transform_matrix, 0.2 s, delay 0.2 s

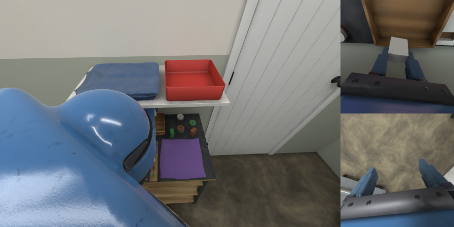R 516 -396 -7, 0 0 -100, 0 100 0, 94. L 416 674 113, 21 20 -96, -69 72 0, 39. Head 52 46. Camera 80 63 776, 43 55 -72, 78 -62 0
right matrix: -1.000 0.000 0.000 0.516 0.000 1.000 0.000 -0.396 0.000 0.000 -1.000 -0.007; gripper: 0.094
left matrix: -0.688 -0.694 0.212 0.416 -0.664 0.720 0.203 0.674 -0.293 -0.001 -0.956 0.113; gripper: 0.039
head: 0.899 0.798

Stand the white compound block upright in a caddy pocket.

left matrix: -0.614 -0.767 0.189 0.354 -0.733 0.642 0.223 0.722 -0.292 -0.001 -0.956 0.114; gripper: 0.032
head: 0.896 0.800
